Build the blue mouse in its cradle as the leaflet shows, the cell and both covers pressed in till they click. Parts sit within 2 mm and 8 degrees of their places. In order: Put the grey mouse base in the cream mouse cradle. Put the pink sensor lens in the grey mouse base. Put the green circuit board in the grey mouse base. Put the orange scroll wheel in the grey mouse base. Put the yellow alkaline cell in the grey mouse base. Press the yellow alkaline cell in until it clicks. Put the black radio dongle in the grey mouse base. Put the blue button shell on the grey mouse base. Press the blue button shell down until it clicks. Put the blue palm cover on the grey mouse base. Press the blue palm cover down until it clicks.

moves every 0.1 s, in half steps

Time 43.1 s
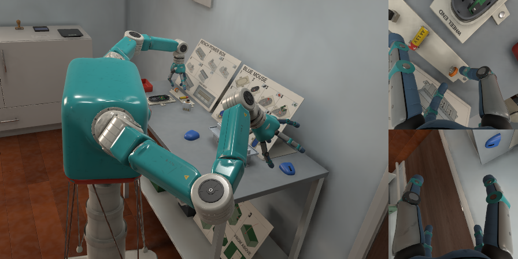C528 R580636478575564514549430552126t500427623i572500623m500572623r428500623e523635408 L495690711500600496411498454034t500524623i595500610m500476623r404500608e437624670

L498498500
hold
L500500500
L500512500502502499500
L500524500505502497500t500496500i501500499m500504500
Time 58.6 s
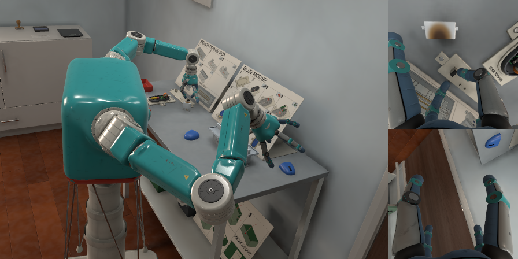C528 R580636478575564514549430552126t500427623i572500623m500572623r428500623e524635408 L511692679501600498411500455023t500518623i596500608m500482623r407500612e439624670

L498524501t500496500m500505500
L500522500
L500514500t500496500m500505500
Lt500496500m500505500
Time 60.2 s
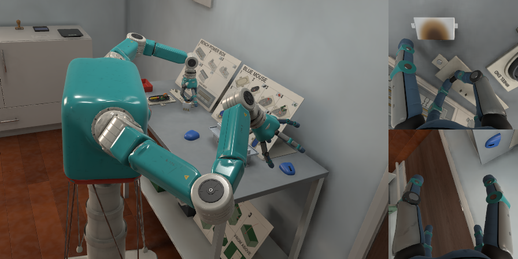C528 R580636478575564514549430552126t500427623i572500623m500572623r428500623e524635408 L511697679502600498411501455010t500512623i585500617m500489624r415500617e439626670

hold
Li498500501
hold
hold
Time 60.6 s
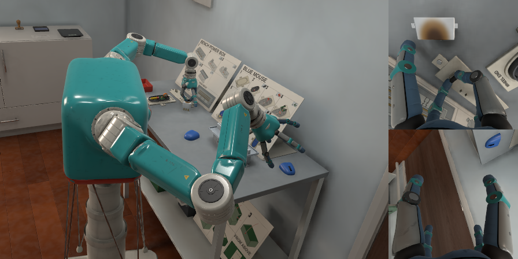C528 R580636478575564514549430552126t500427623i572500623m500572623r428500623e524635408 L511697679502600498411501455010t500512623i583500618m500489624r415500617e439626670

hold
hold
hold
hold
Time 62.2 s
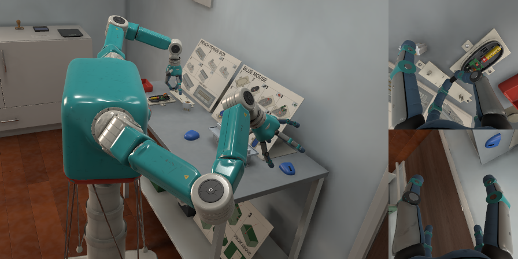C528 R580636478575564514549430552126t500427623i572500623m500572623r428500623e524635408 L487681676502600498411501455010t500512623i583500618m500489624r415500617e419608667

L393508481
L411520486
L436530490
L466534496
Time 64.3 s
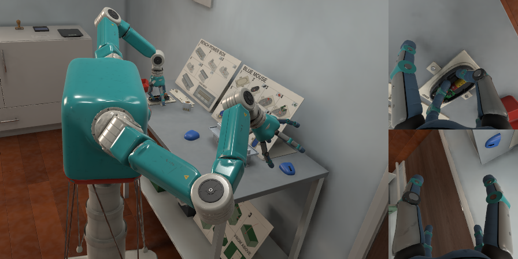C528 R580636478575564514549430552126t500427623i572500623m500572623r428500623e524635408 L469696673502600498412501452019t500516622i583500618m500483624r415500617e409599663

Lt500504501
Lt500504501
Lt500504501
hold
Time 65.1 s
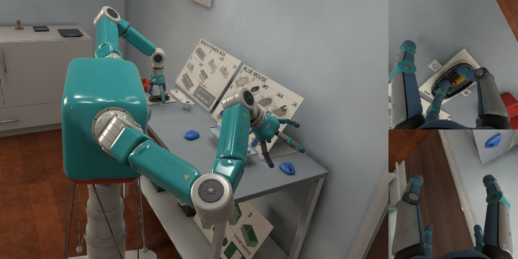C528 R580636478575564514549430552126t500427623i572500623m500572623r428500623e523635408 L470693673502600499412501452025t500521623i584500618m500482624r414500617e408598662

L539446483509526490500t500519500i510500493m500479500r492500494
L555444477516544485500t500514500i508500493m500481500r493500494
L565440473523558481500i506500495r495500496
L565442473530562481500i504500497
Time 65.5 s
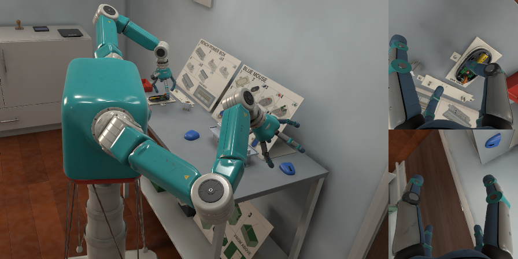C528 R580636478575564514549430552126t500427623i572500623m500572623r428500623e524635408 L481681669514599508403516482063t500539623i593500611m500463623r407500611e407595660

L563446472533564482500i503500498r497500497
L561450472535564484500
L558452473538562487500r498500498
L560452474544560490500r498500498
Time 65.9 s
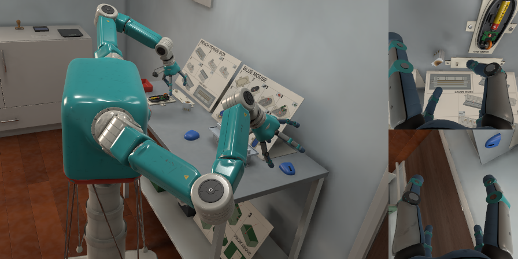C528 R580636478575564514549430552126t500427623i572500623m500572623r428500623e524635408 L495669663535591522410526535066t500540623i596500608m500460623r407500611e408596661

L565450473545556493500r498500498
L567446471543550494500
L565448473536540495500
L551458478526526496500r498500498
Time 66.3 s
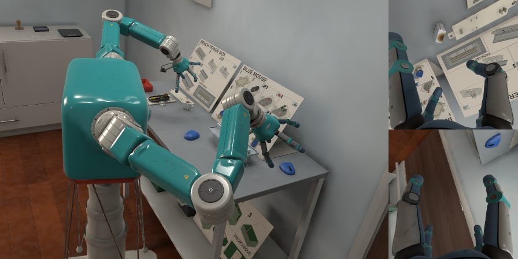C528 R580636478575564514549430552126t500427623i572500623m500572623r428500623e524635408 L510658657550580533432513572066t500540623i596500609m500460623r407500612e416603665

L532472487513512499500
L516484494r498500498
Lr496500496
hold
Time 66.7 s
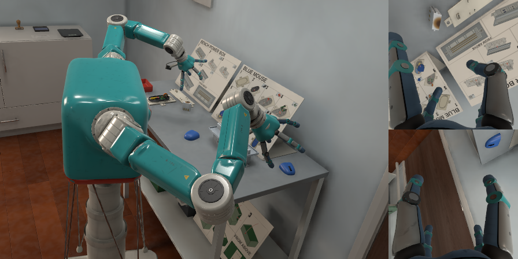C528 R580636478575564514549430552126t500427623i572500623m500572623r428500623e524635408 L515654656553577535436509577066t500540623i596500609m500460623r408500612e420606667

hold
hold
B499500499
B495500489
B488500472
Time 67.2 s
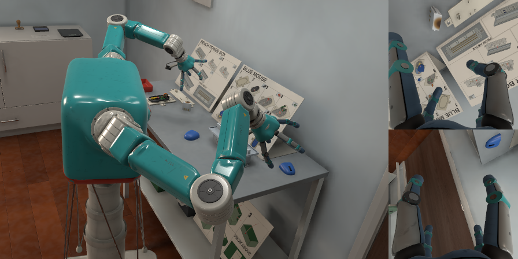C528 R579636477575564514550431552126t500427623i572500623m500572623r428500623e521635407 L515655655553578534437509577066t500540623i596500609m500460623r408500612e420606667

R495496497 L497496497 B480500456
R493494496 Le504496499 B476499446
R495496497 L499496498 B476498443
B480497446
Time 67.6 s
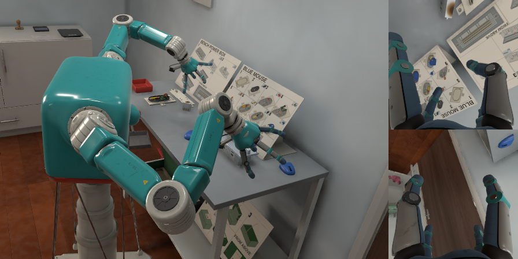C528 R562635459577564505555430545126t500427623i572500623m500572623r428500623e497634397 L521654644557577528446509584066t500540623i596500609m500460623r408500612e428606667

B487496457
R501498502 B495495473
L501500502 B499494480
B501494477
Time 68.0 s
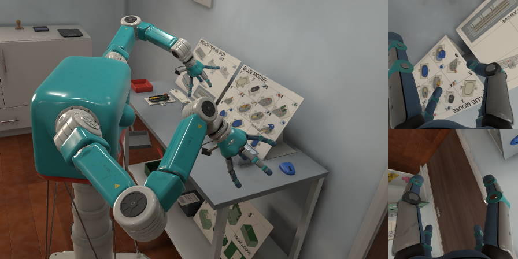C528 R554636448577564499559430541126t500427623i572500623m500572623r428500623e484635391 L528655635559577523453509588066t500540623i596500609m500460623r408500612e437606666

B502494468
B502492461
B503491452
L502498499 B505490441
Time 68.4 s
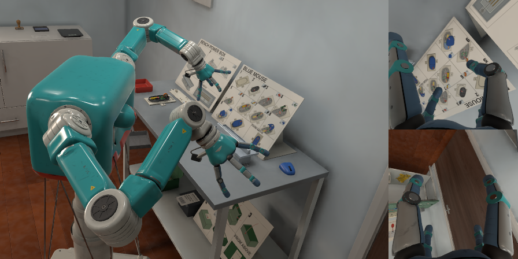C528 R544636434576564489563430534126t500427623i572500623m500572623r428500623e469635386 L540654623561577516464509593066t500540623i596500609m500460623r408500612e455606665

R500498498 B506489436
B506487435
B506485434
R498498500 B506483433
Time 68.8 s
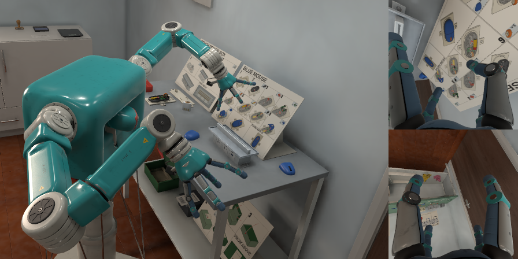C528 R524635410572564473569430519126t500427623i572500623m500572623r428500623e440634380 L563654596563577502486509599066t500540623i596500609m500460623r408500612e488606655

B506481433
L499498498 B505479434
B504477439
R500498500 B504475444
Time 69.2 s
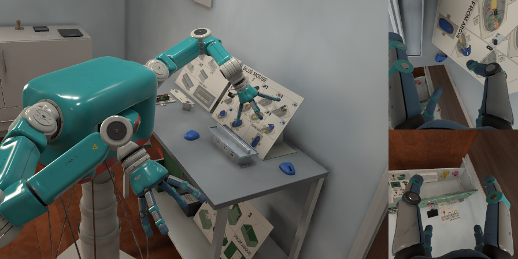C528 R499636391564564457572430502126t500427623i572500623m500572623r428500623e410634381 L579654563562577488509509599066t500540623i596500609m500460623r408500612e521606638

B504472449
L500498500 B503471459
R502498500 B502469471
B501467479
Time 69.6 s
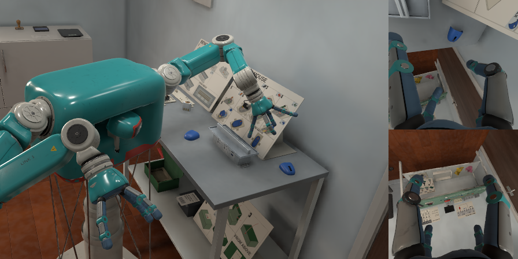C528 R479636380555564447571430490126t500427623i572500623m500572623r428500623e390635386 L587654536559577477525509596066t500540623i596500609m500460623r408500612e542606620

B499466487
R500498500 L500498502 B498465494
hold
hold
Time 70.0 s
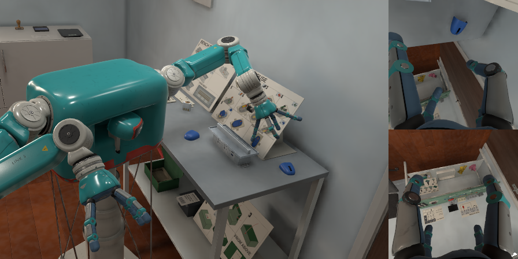C528 R476636378554564445571430488126t500427623i572500623m500572623r428500623e387635387 L588654531558577476528509596066t500540623i596500609m500460623r408500612e546606616

hold
hold
hold
R500496502
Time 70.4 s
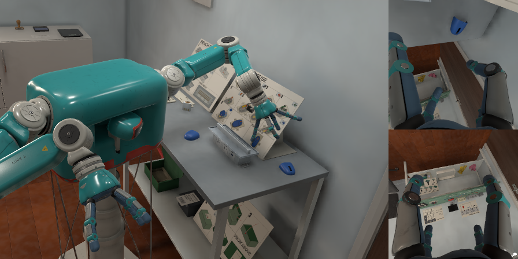C528 R476636378554564445571430488126t500427623i572500623m500572623r428500623e387635387 L588654531558577476528509596066t500540623i596500609m500460623r408500612e546606616

hold
hold
L513510499507506504500 B500500500
L530524497515516508500
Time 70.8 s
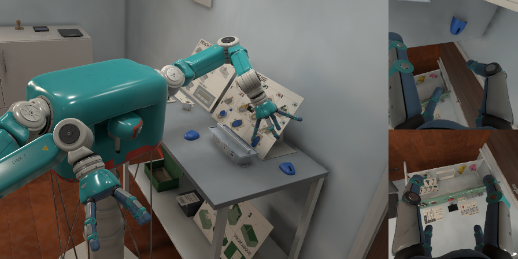C528 R478635379554564446571430489126t500427623i572500623m500572623r428500623e389634386 L589655532557578477529507595066t500540623i596500609m500460623r408500612e546607616

L544536497526528513500
R490496499 L543534492535540517500
R485494502 L540532489538550522500
R498498501 L543536492537554526500
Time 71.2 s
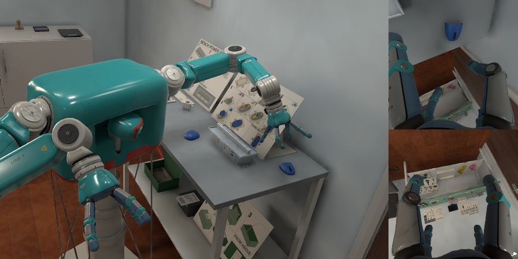C528 R476635378554564445571430488126t500427623i572500623m500572623r428500623e386634386 L599664529540590482556491582066t500540623i596500609m500460623r408500612e554614608

L546538499534558527500
R502498500 L543536501530558528500
R500496502 L541536500526558527500
R501496502 L543542501522558528500
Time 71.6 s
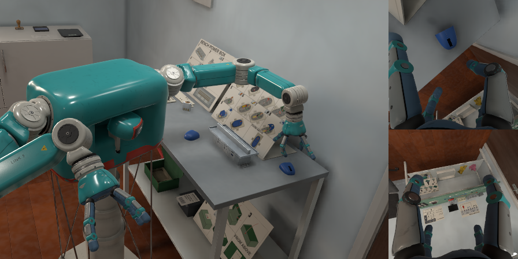C528 R476636378554564445571430488126t500427623i572500623m500572623r428500623e386634387 L608673528514599492588491547066t500540623i596500609m500460623r408500612e562622595

L539542500516548525500
L532540502510536519500
L518534511506520510500
R500496502 L503532521
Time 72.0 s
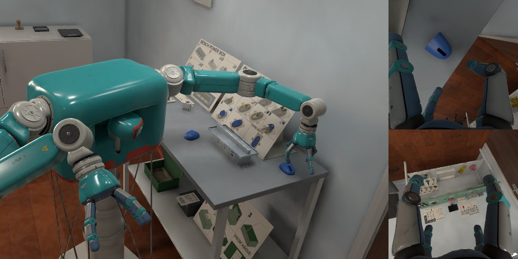C528 R476636378554564445571430488126t500427623i572500623m500572623r428500623e387634387 L614682528497600499598503521066t500540623i596500609m500460623r408500612e565628583

L496536532
L493536537
L491532535
L493526527
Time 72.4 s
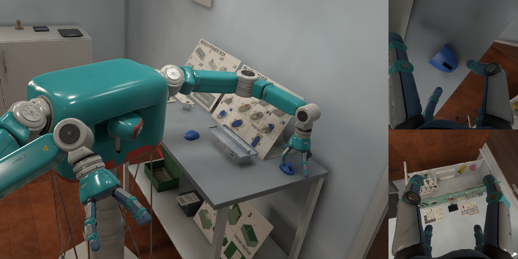C528 R476635378554564445571430488126t500427623i572500623m500572623r428500623e387634387 L613691535498600499598502521066t500540623i596500609m500460623r408500612e564631589

L496514516
hold
hold
hold
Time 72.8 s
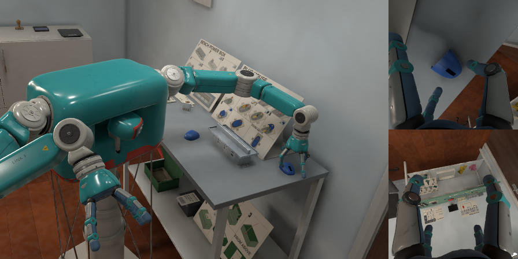C528 R476635378554564445571430488126t500427623i572500623m500572623r428500623e387634387 L613693537498600499598502521066t500540623i596500609m500460623r408500612e563631590

L497514512500504500500
L493530521500506500500t500495500m500504500e494502517
L492530525500504500500m500510500
L495520519t500494500m500505500
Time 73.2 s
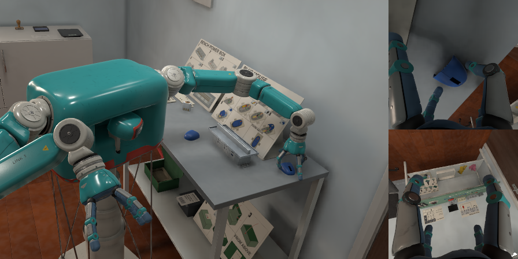C528 R476636378554564445571430488126t500427623i572500623m500572623r428500623e387635387 L612698540498600499598502518059t500536623i596500609m500463623r408500612e562632593

L497510512t500494500m500505500
Lt500498500m500501500
Lt500495498i499500501m500508498r497500497
Lt500494498i496500503m500511497r499500500
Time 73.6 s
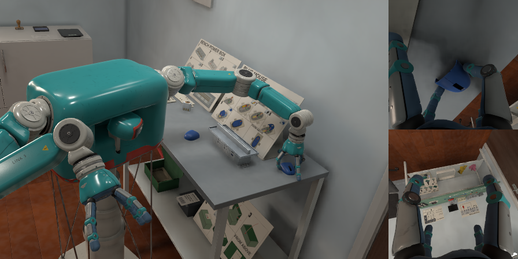C528 R476635378554564445571430488126t500427623i572500623m500572623r428500623e387634387 L612700542498600499598502518051t500532623i596500609m500467623r408500612e562632594

L498494500i494500505r502500502
L501482488m500509498r503500502
L505466472i495500504r504500503
L509450457i495500504r504500503
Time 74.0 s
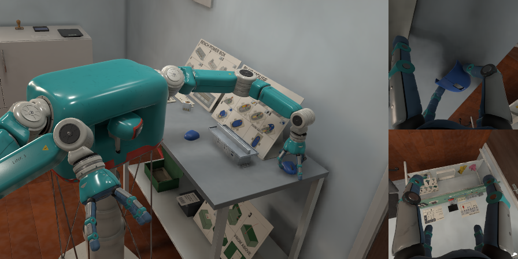C528 R476635378554564445571430488126t500427623i572500623m500572623r428500623e387634387 L612696539498600499598502518050t500532623i590500614m500469623r411500614e563632592

L510440451i494500504r505500503
L502442459499500498500
L489454477497496495500i499500501
L464460489493488486500i498500501r503500502
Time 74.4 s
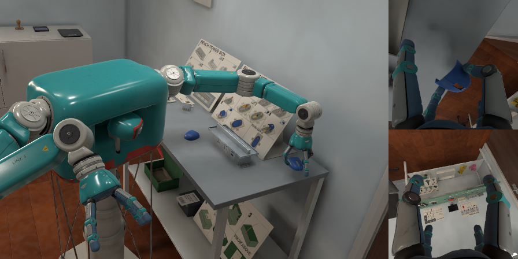C528 R476636378554564445571430488126t500427623i572500623m500572623r428500623e387635387 L612685530500600498598501519050t500532623i585500617m500469623r416500618e564629587

L439460495487480476500r504500502
L422460497482474467500i499500500
L417460496477470461500i498500501
L413458495473468460500
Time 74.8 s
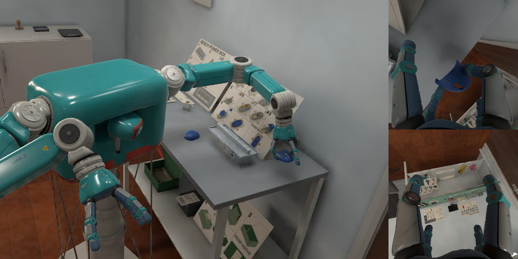C528 R476635378554564445571430488126t500427623i572500623m500572623r428500623e387635387 L598676529525596488590481538050t500532623i583500618m500469623r420500620e557620604

L415444493468468463500i496500502r501500501
L428432492467472467500
L454440493477482478500
L481456495488490489500
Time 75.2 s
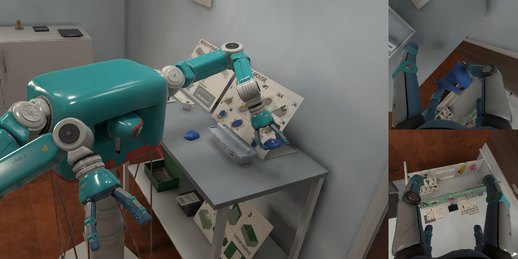C528 R476635378554564445571430488126t500427623i572500623m500572623r428500623e387634387 L584664528551583476574472560050t500532623i580500620m500469623r420500620e550611613

L496476499
hold
L500496502
hold
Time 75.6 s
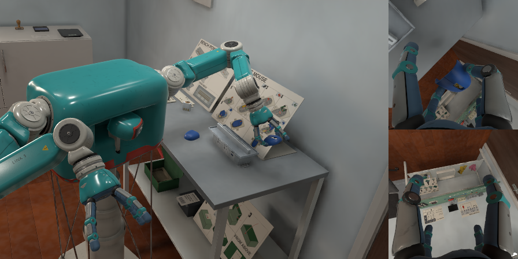C528 R476635378554564445571430488126t500427623i572500623m500572623r428500623e387635387 L584661528552582476573472562050t500532623i579500620m500469623r421500621e549610614

R500498502 B500499501
B499499506
B498499514
B497500523
